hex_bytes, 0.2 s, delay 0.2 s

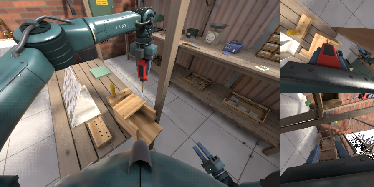R 326 619 204, -41 0 91, -2 -100 -1, 51. L 14 266 443, 1 100 -1, 87 -1 -50, 42. Base. Head 0 44. Camera 633, 0 70 72, 100 0 0

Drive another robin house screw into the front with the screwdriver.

8008008008008008008A67CB803829800800800B5D800800800800800
